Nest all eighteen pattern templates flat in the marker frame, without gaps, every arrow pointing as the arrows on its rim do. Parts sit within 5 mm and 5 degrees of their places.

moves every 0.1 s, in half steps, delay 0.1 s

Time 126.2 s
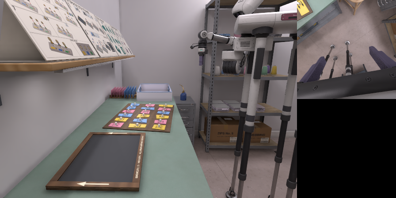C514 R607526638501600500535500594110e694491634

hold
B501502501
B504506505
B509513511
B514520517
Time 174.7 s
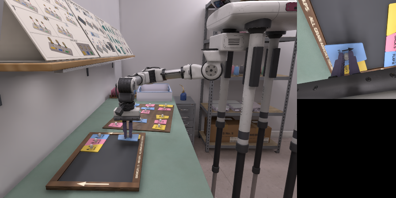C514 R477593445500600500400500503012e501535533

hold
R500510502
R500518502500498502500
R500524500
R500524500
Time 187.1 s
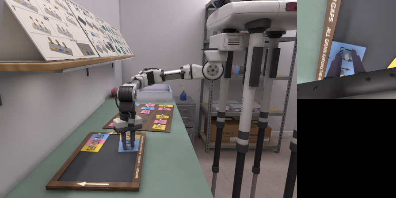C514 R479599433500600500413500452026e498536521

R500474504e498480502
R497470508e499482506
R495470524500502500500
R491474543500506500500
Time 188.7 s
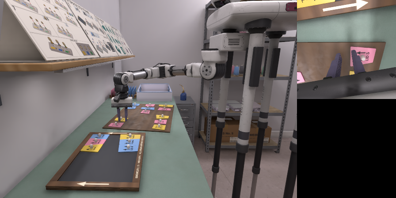C514 R463593504500600500400500499026e527531571

R478506600500524500500
R482506584500518500500
R485504561502512500500
R491504539502508500500
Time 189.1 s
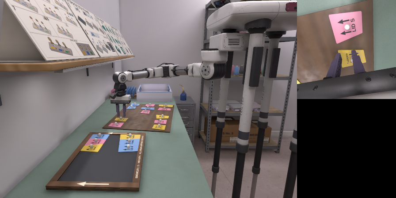C514 R458595524500600499401500515026e533532575

R496502520
R497502510500502500500
hold
R500500500
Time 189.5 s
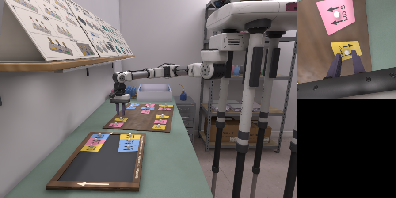C514 R457595528500600500402500518026e534532576

hold
hold
R500506500
R500516500
R500524500
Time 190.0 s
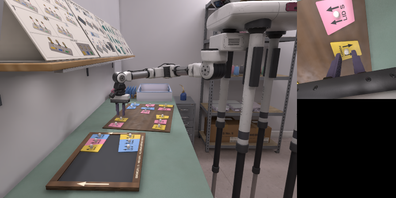C514 R457596528500600500402500518026e534533576

R500526500
R500520500
R500514500
R500508500
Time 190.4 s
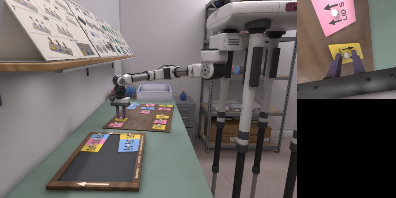C514 R457600528500600500402500518026e534535575

hold
hold
R500500500500500500474
hold
hold
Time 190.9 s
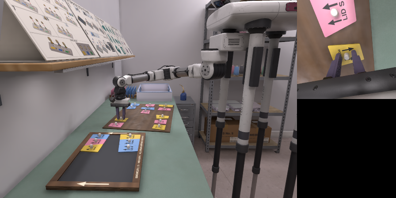C514 R457601528500600500402500518026e534536575

hold
hold
hold
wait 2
R500490500e496486500
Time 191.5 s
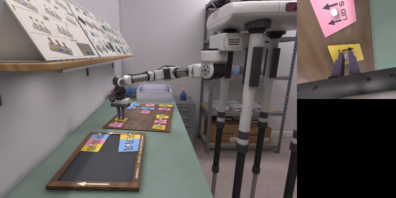C514 R457601528500600500402500518012e534536575

R500478500
R500468496
R501464492
R505466474
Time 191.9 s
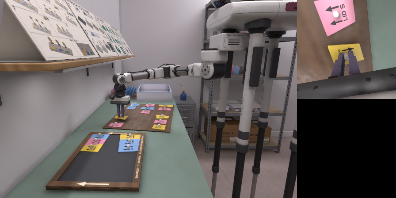C514 R457595527500600500402500518012e534532576

R509472455
R512482431500498500500
R517488411500496500500e465492474
R521494394500496500500e456494465
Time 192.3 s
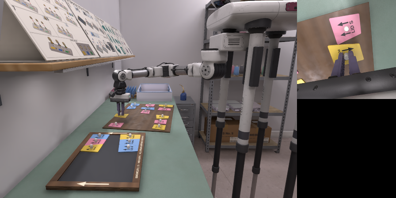C514 R459591516500600500401500517012e531531574

R524498382500494500500e453498458
R525500372e446506447
R526500366498494500500e441506437
R526502364498494498500e440506430
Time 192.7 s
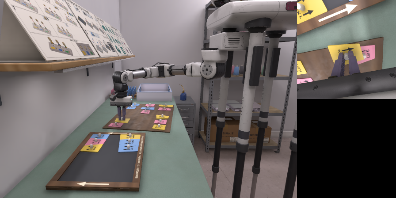C514 R465591487500600500401500513012e518531561

R526502364500494500500e439504420
R526502364500494500500e440504410
R525500362498494500500e443502401
R524502364498494500500e450502397
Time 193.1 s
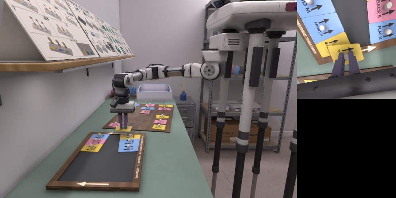C514 R471591459501600500400501509012e505531543

R524504368500494500500
R523504376500494500500
R520506384
R518506397498496502500e482504411
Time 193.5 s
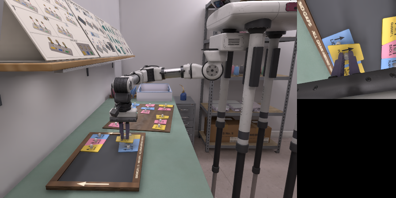C514 R476592432501600501400501505012e497533520

R514506413498496502500e489498426
R509504439e493496443
R507504463500498500500
R504502482
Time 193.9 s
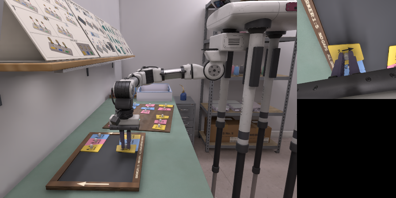C514 R478593419500600500400500503012e496532508

R501502492
R500500496
hold
hold
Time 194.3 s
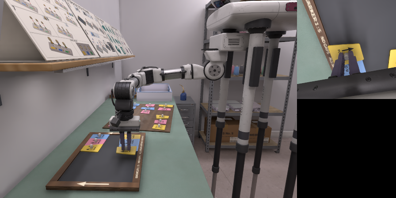C514 R479593417500600500400500502012e496533506

hold
R498508502
R498518502
R500524500
R500522500
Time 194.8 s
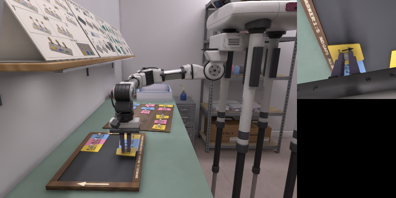C514 R478596417500600500400500502012e496534506

R500520500
R500516500
R502508502
R503502504
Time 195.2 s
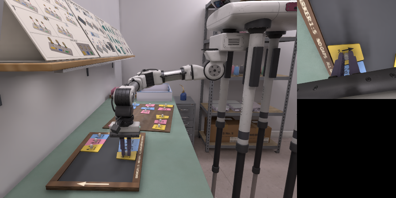C514 R478599418500600500400500502012e496536507

R505502507
R505502505
hold
R502500500500500500500
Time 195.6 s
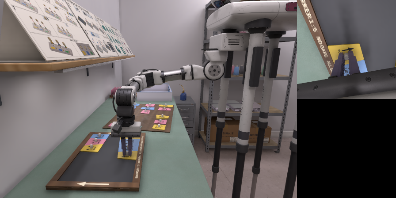C514 R479600418500600500400500502012e496536508

hold
hold
R502500500500500500514
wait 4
R500500500
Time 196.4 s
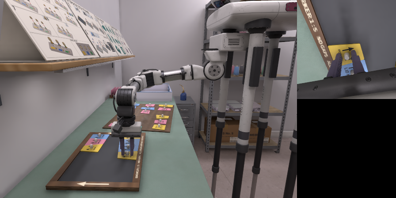C514 R480600419500600500400500502026e496536508

hold
hold
R500492500
R500484500
R500474504
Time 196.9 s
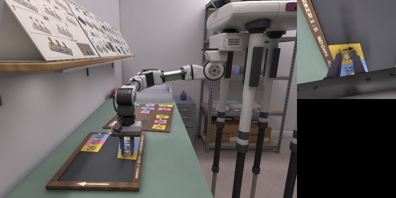C514 R479598419500600500400500502026e496536508

R499468510e499480512
R499468528500504500500e500478530
R496472550500512500500e504484551
R495478578500522500500e510492572
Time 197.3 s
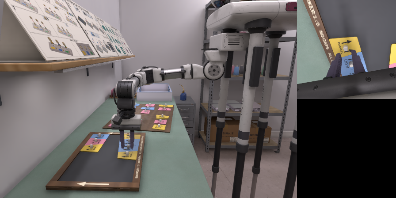C514 R479592424499600500400499506026e496532514

R494484598500534498500e517494591
R492490616500546498500e528500606
R493494628500558500500e539506613
R492500636500570500500e549508615
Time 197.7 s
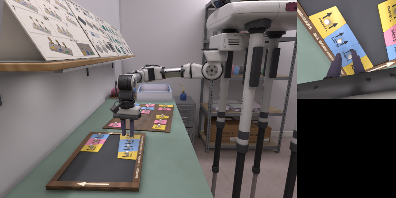C514 R477589448499600500407500537026e502532535

R492502638500578498500e557504612
R492504638500584498500e564506604
R492504638500586498500e572508601
R494506638502586500500e577506594
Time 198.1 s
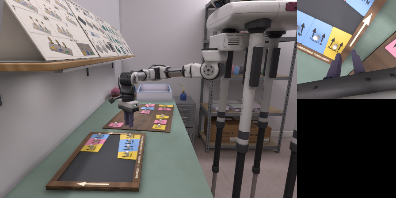C514 R476590473500600499438500579026e512533553

R493506640502586500500e581510582
R492506638500586498500e582506574
R492506638500586498500
R492506638500586500500
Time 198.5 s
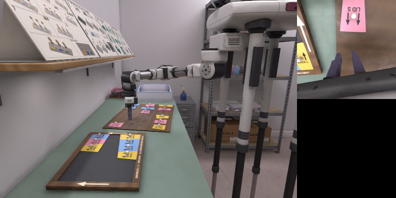C514 R474591506500600500504500600026e533535575

R492506638500586500500e579508548
R494506638502586498500e570502539
R491506640502586498500e565502532
R492506638500584500500e557506525
